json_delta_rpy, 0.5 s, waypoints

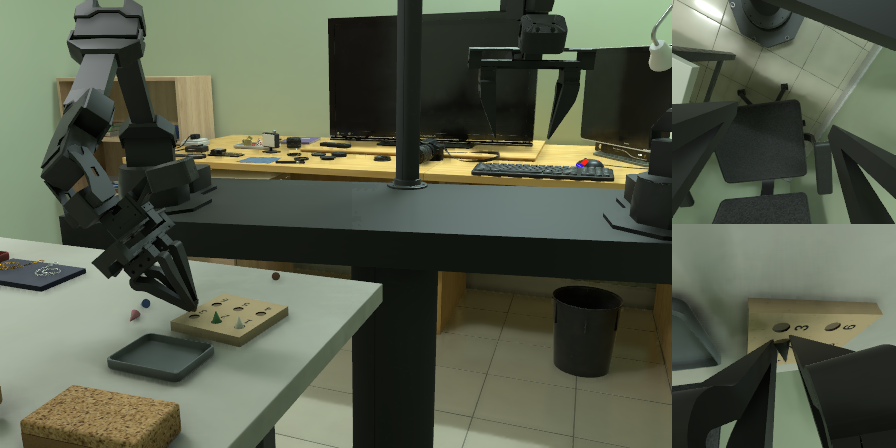R 517 -175 35, -10 62 -77, -99 -16 0, 11. L 300 205 214, -5 -3 -100, -6 100 -3, 66. Camera 1140 148 300, -94 -22 -25, -22 97 -2

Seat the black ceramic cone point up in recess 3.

{"right": {"position": {"x": -1.2, "y": 1.9, "z": -8.1}, "rotation": {"roll": 0.1, "pitch": 0.0, "yaw": -0.1}, "grip": 0.13}, "left": {"position": {"x": 0.0, "y": -0.2, "z": -0.3}, "rotation": {"roll": 0.0, "pitch": 0.1, "yaw": -0.1}}}
